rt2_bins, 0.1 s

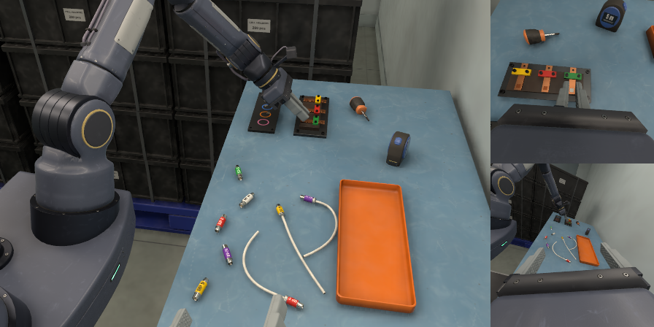R 447 -118 1033, -1 99 -16, 90 8 42, 110. L 409 647 840, 70 7 -71, 10 -99 0, 12. Camera 556 -427 1488, -22 77 -60, 96 27 -1

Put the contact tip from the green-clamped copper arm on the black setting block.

0 128 128 128 128 128 128 0 123 127 131 128 128 128 225
